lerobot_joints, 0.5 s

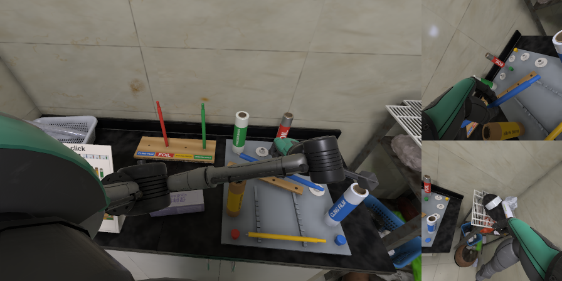R joints 2 105 12 110 94 -64 25, 452 -389 1299, 0 0 -100, 100 0 0, 96, tips 15 -12 123, 21 106 124, 4 106 125, -13 107 122, -28 104 102. L joints 36 15 -55 107 -4 -110 57, 446 58 1051, -2 25 -97, -97 -24 -4, 8, tips 15 -36 124, 23 -59 126, 7 -59 125, -10 -43 56, -22 -42 51. Torso joints 434. Base. Head 31 45. Camera 71 42 1496, 60 37 -71, 52 -85 0
{"right_j1.pos": 1.6, "right_j2.pos": 104.8, "right_j3.pos": 12.4, "right_j4.pos": 109.8, "right_j5.pos": 94.0, "right_j6.pos": -63.6, "right_j7.pos": 25.0, "right_grip.pos": 100, "right_thumb_x.pos": 14.9, "right_thumb_y.pos": -12.0, "right_thumb_z.pos": 123.1, "right_index_x.pos": 21.1, "right_index_y.pos": 105.6, "right_index_z.pos": 124.2, "right_middle_x.pos": 3.9, "right_middle_y.pos": 106.3, "right_middle_z.pos": 125.3, "right_ring_x.pos": -12.6, "right_ring_y.pos": 106.7, "right_ring_z.pos": 121.6, "right_little_x.pos": -28.2, "right_little_y.pos": 104.4, "right_little_z.pos": 102.2, "left_j1.pos": 35.9, "left_j2.pos": 14.8, "left_j3.pos": -55.3, "left_j4.pos": 106.7, "left_j5.pos": -4.4, "left_j6.pos": -110.1, "left_j7.pos": 57.0, "left_grip.pos": 8, "left_thumb_x.pos": 14.7, "left_thumb_y.pos": -35.7, "left_thumb_z.pos": 124.2, "left_index_x.pos": 23.4, "left_index_y.pos": -58.6, "left_index_z.pos": 125.7, "left_middle_x.pos": 6.7, "left_middle_y.pos": -59.1, "left_middle_z.pos": 125.0, "left_ring_x.pos": -10.4, "left_ring_y.pos": -43.0, "left_ring_z.pos": 55.7, "left_little_x.pos": -21.8, "left_little_y.pos": -41.6, "left_little_z.pos": 51.0, "t1.pos": 434.1, "forward.pos": 0.0, "left.pos": 0.0, "turn_left.pos": 0.0, "pan.pos": 31.4, "tilt.pos": 45.2}

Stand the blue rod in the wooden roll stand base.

{"right_j1.pos": 1.6, "right_j2.pos": 104.9, "right_j3.pos": 12.4, "right_j4.pos": 109.8, "right_j5.pos": 94.0, "right_j6.pos": -63.6, "right_j7.pos": 25.0, "right_grip.pos": 100, "right_thumb_x.pos": 14.9, "right_thumb_y.pos": -12.0, "right_thumb_z.pos": 123.1, "right_index_x.pos": 21.1, "right_index_y.pos": 105.6, "right_index_z.pos": 124.3, "right_middle_x.pos": 3.9, "right_middle_y.pos": 106.3, "right_middle_z.pos": 125.3, "right_ring_x.pos": -12.6, "right_ring_y.pos": 106.7, "right_ring_z.pos": 121.6, "right_little_x.pos": -28.2, "right_little_y.pos": 104.3, "right_little_z.pos": 102.2, "left_j1.pos": 44.7, "left_j2.pos": 26.4, "left_j3.pos": -57.4, "left_j4.pos": 109.2, "left_j5.pos": 2.3, "left_j6.pos": -111.8, "left_j7.pos": 30.2, "left_grip.pos": 0, "left_thumb_x.pos": 18.0, "left_thumb_y.pos": -59.8, "left_thumb_z.pos": 114.8, "left_index_x.pos": 21.1, "left_index_y.pos": -44.9, "left_index_z.pos": 120.6, "left_middle_x.pos": 5.3, "left_middle_y.pos": -48.3, "left_middle_z.pos": 120.2, "left_ring_x.pos": -10.2, "left_ring_y.pos": -42.6, "left_ring_z.pos": 55.8, "left_little_x.pos": -21.4, "left_little_y.pos": -41.6, "left_little_z.pos": 51.0, "t1.pos": 434.2, "forward.pos": 0.0, "left.pos": -0.1, "turn_left.pos": 0.0, "pan.pos": 31.4, "tilt.pos": 45.2}
